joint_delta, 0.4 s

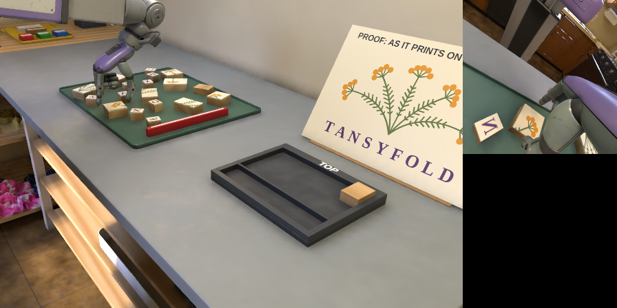R joints -14 77 130 14 -111 -156, 514 150 52, 0 -1 -100, -99 15 0, 36, tips 15 10 122, 15 86 123, 7 36 86, -8 32 78, -18 33 70. Torso joints 710. Base. Camera 99 -868 443, 55 70 -46, 79 -61 2

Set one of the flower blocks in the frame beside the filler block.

R501485505498516489501t500500500i500499500m500500500r500500499l500500501 B500500500
